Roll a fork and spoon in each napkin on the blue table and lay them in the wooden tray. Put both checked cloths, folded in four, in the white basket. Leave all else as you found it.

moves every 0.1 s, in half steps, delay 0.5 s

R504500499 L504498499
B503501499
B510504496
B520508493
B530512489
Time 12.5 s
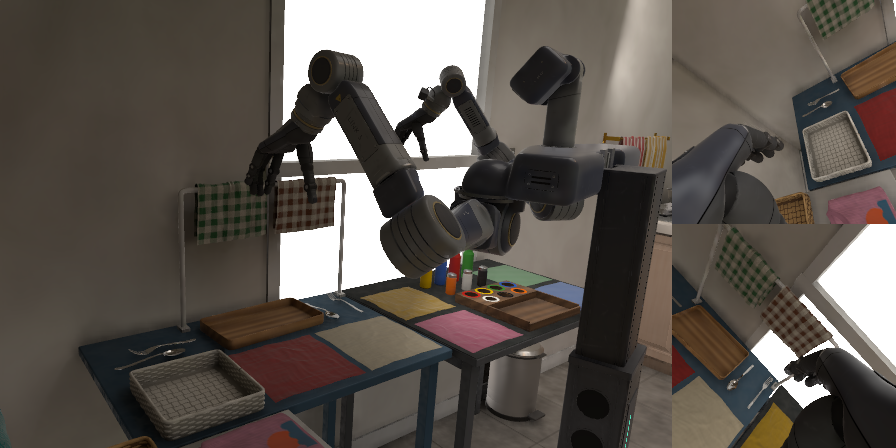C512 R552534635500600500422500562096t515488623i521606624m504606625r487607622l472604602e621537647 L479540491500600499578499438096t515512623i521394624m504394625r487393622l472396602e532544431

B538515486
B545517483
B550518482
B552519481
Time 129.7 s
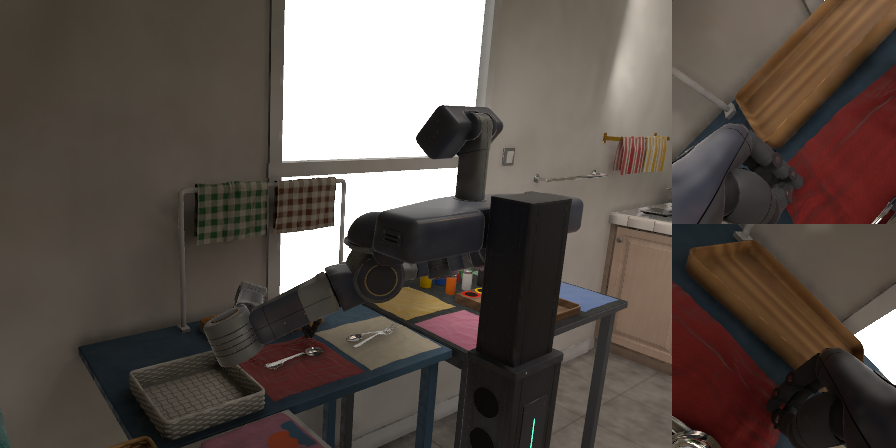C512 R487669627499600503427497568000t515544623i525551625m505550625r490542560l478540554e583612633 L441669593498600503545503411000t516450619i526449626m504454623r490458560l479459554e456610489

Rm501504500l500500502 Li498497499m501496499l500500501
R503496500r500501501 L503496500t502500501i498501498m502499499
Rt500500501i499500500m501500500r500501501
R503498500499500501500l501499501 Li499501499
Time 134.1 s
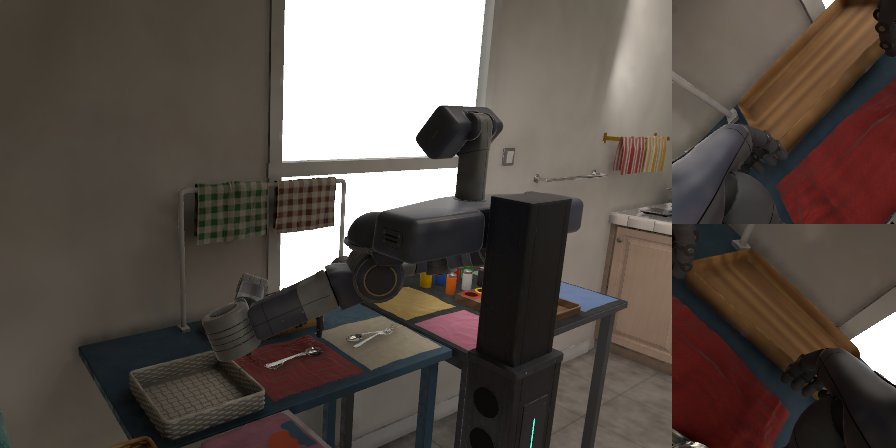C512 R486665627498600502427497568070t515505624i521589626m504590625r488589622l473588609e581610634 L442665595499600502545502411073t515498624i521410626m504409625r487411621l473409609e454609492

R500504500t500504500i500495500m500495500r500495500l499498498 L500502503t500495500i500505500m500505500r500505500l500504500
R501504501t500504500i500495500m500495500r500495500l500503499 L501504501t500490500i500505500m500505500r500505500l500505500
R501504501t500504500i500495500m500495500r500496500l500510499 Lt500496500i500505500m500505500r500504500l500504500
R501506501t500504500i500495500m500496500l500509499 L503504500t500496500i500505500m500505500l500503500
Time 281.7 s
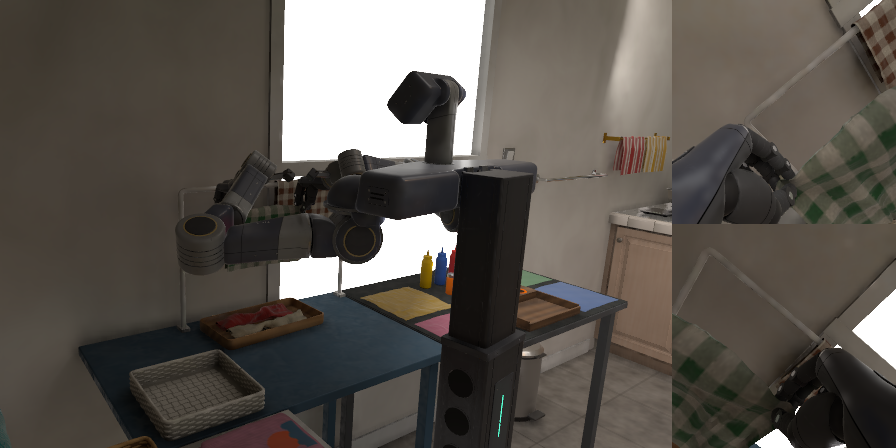C512 R478580637475593527438463569000t516545622i521558625m504557624r488550620l472555609e562554661 L435580605480593532549537421000t516456622i521442625m504445624r487447621l472445610e440570495

R504556499497500497500 L504554499497500497500e507530499
R502554499497500497500r500499500 L503554500497500497500e507528499
R502552499496500498500e502540499 L502552499497500500500e507526499
R502548499 L502548499497500500500
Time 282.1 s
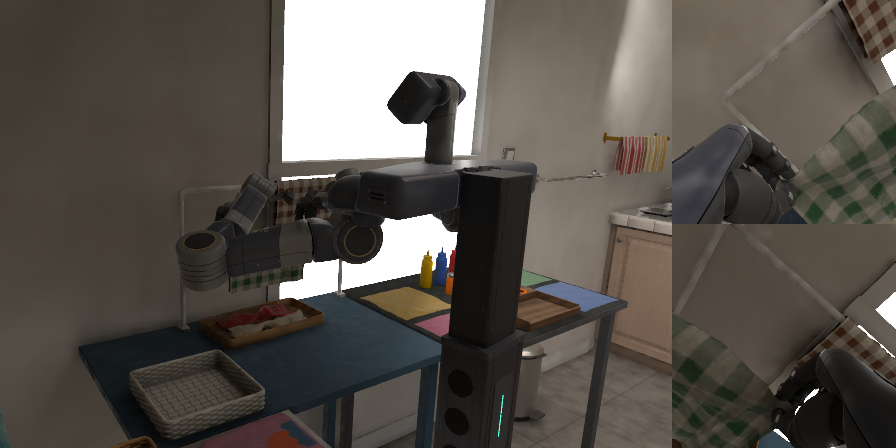C512 R479594636478594525437467570000t516545622i521558625m504557624r488551620l472555609e562561661 L436594604483594528550533420000t516456622i521442625m504445624r487448621l472445610e441577494

R504546499499500498500 L503546497
R504544499499500498500 L503542497499500498500
R503542500499500498500 L503540497496500498500
R503536500499500498500 L503538500
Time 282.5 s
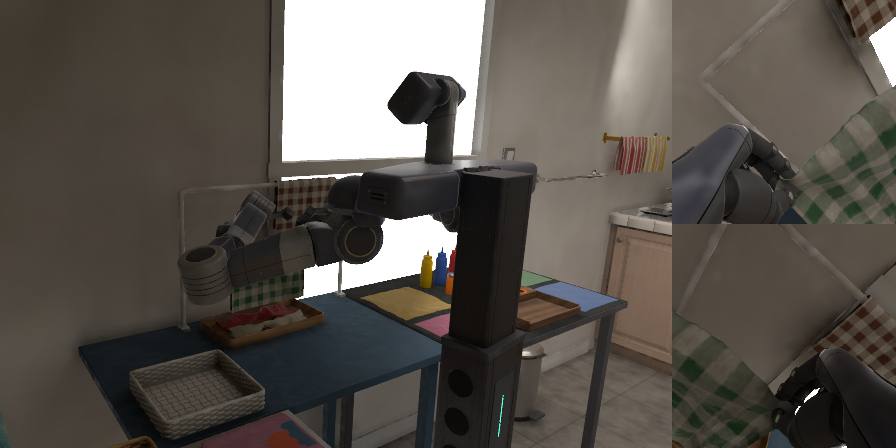C512 R479605636480595523436470571000t516545622i521558625m504557624r488552621l472555609e562566661 L436605604484595526550530419000t516456622i521442625m504445624r487449621l472445610e442582493

R503534500499500498500 L503534500e506514501
R502532499 L502530499
R502526499e499508498 L502526499499500498500
R503522497499500498500 L503524500
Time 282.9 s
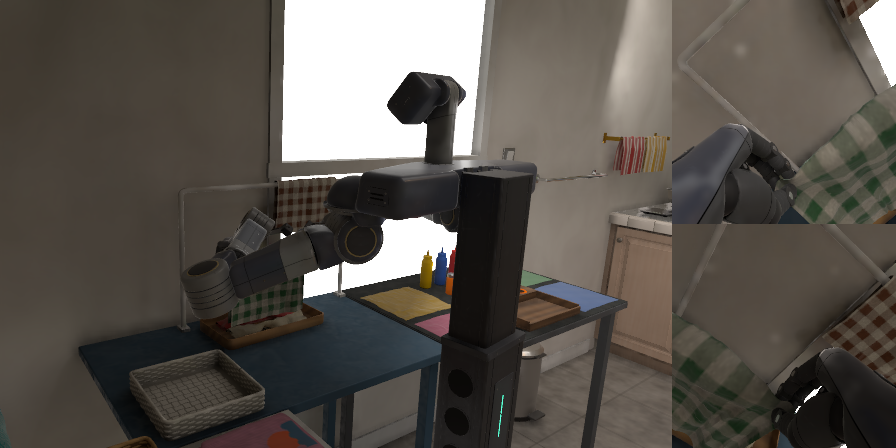C512 R479617636481596521436472571000t516545622i521558625m504557624r488551621l472555609e563575661 L436617603485596524551528418000t516456622i521442625m504445624r487449621l472445610e445589492

R502518499 L503518500
hold
R503502500 L502502499t501490496
hold
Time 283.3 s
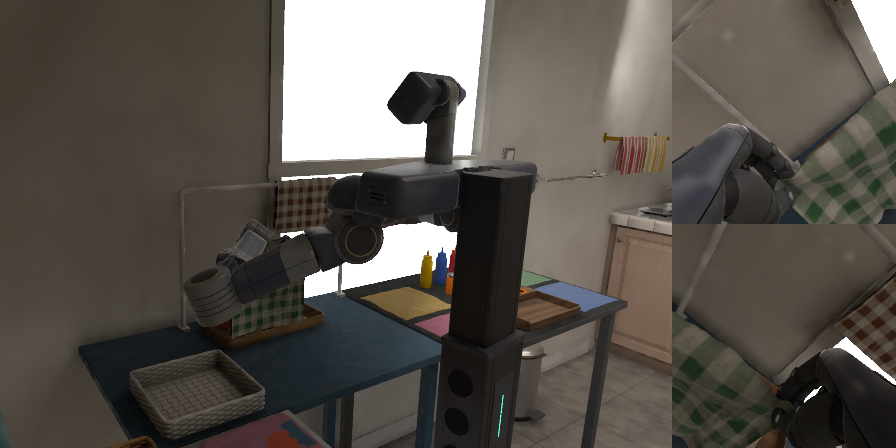C512 R479624636482596520436473572000t516545622i521558625m504557624r488551621l472555609e563578661 L436623603485596523551527418000t516456622i521442625m504445624r487449621l472445610e446592492

hold
hold
hold
hold
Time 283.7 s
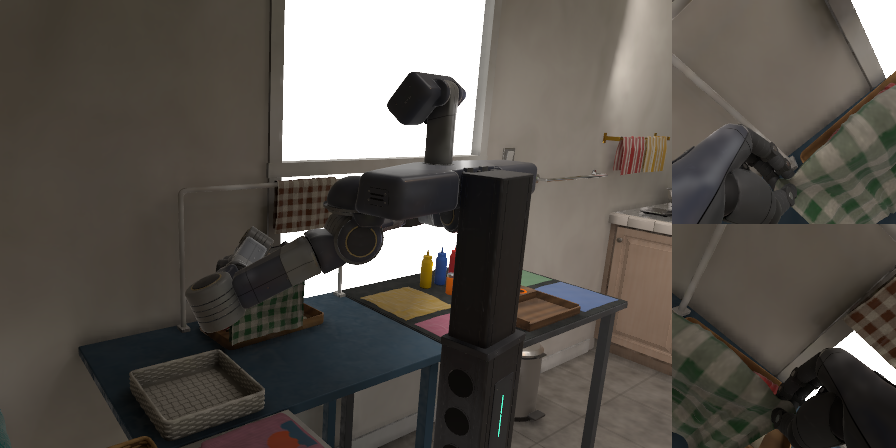C512 R479628636483597520435474572000t516545622i521558625m504557624r488551621l472555609e563579660 L436628604486597522551526418000t516456622i521442625m504445624r487449621l472445610e447594492

L502498499
hold
hold
hold
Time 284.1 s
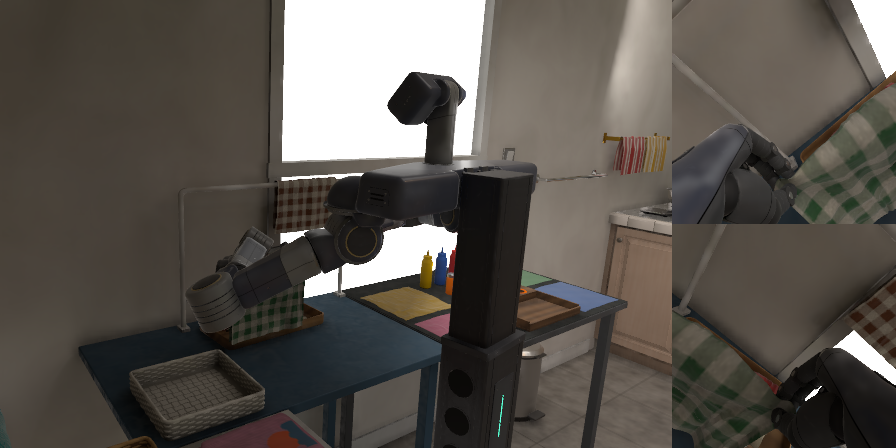C512 R479628636483597520435474572000t516545622i521558625m504557624r488551621l472555609e563579660 L436628603486597522551526418000t516455622i521442625m504445624r487449621l472445610e447594492

hold
hold
hold
hold
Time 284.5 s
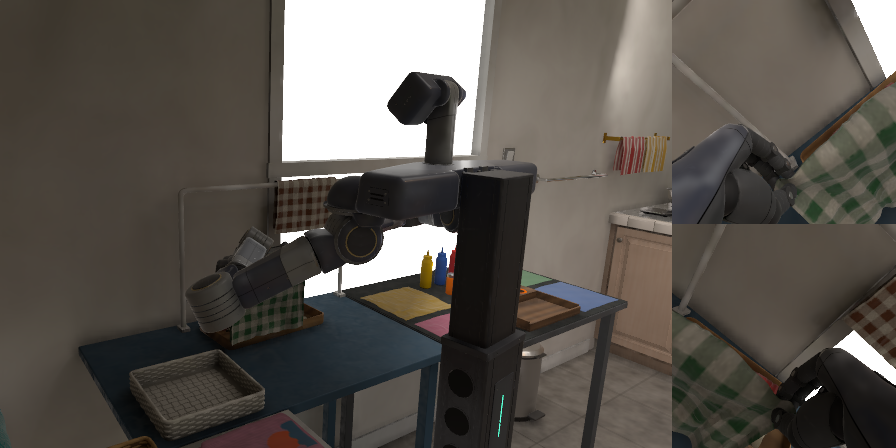C512 R479628636483597520435474572000t516545622i521558625m504557624r488551621l472555609e563579660 L436628603486597522551526418000t516455622i521442625m504445624r487449621l472445610e447594492

hold
hold
hold
hold
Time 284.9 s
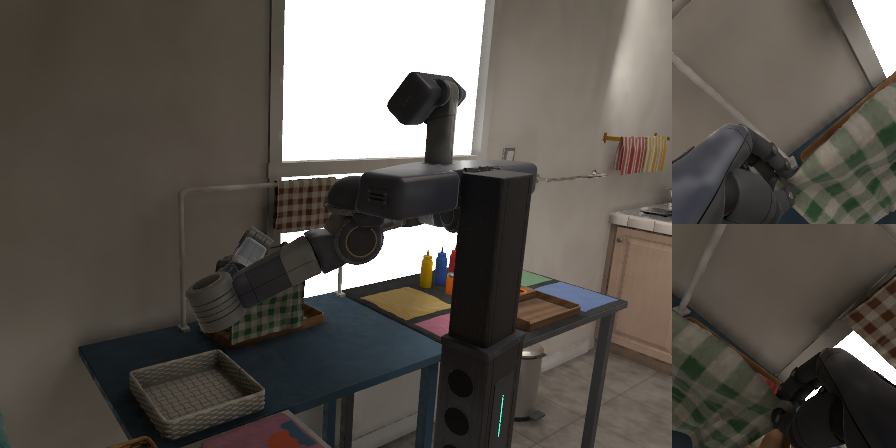C512 R479628636483597520435474572000t516545622i521558625m504557624r488551621l472555609e563579660 L436628603486597522551526418000t516455622i521442625m504445624r487449621l472445610e447594492

hold
Le508518506
Le522548508
L502498499e534568513
Le539572519
Le540568524
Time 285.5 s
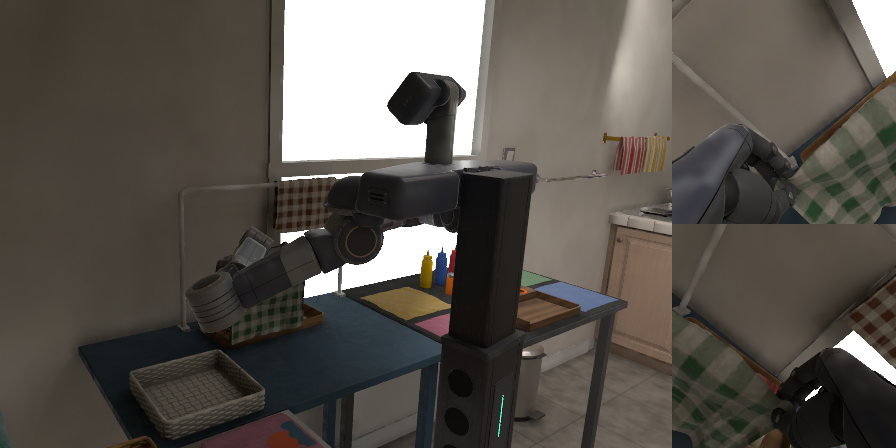C512 R479628636483597520435474572000t516545622i521558625m504557624r488551621l472555609e563579660 L436628603486597522551526418000t516455622i521442625m504445624r487449621l472445610e447594492

Le543562527
Le545558530
Le546554534
Le546550534
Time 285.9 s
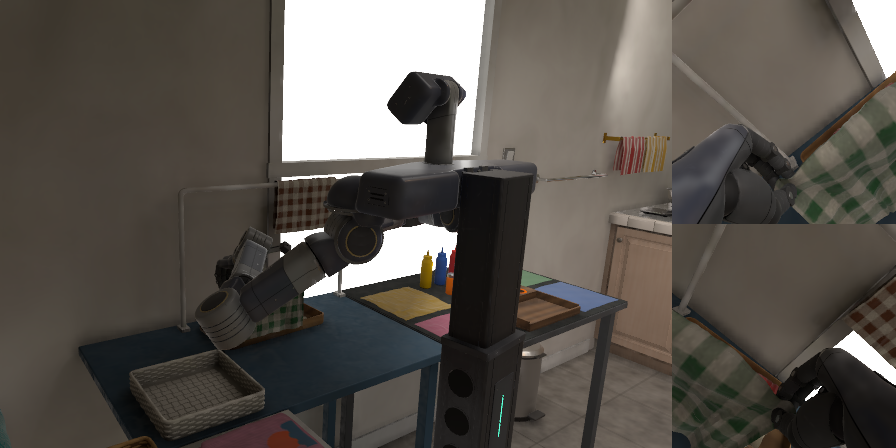C512 R479628636483597520435474572000t516545622i521558625m504557624r488551621l472555609e563579660 L436628603486597522551526418000t516455622i521442625m504445624r487449621l472445610e451603493

Le545544536
Le543538537
R503506497 L503506497501498502500e538528524
R505514496501500502500 L503514495e529518507
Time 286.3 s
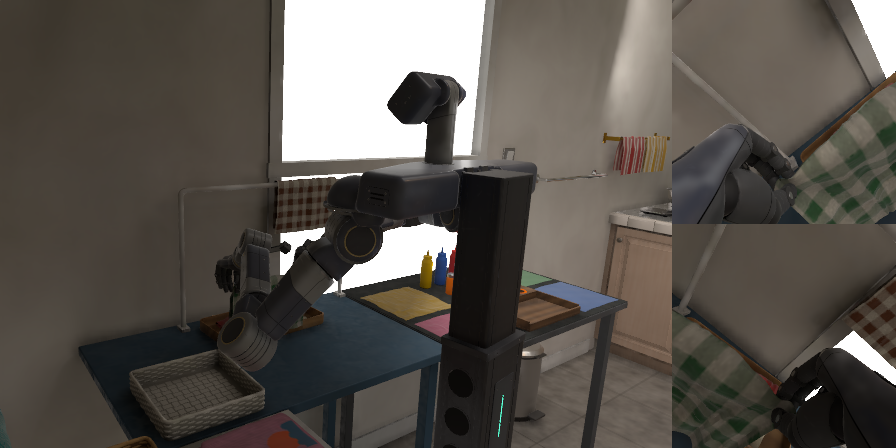C512 R479628636483597520435474572000t516545622i521558625m504557624r488551621l472555609e563579660 L436628603487597522551526418000t516455622i521442625m504445624r487449621l472445610e461617499

R505520493 L503520495501500502500
R506522492501500502500 L505522493501500502500
R506526492503500503500 L506524492503500503500
R509526492 L508524491504500502500
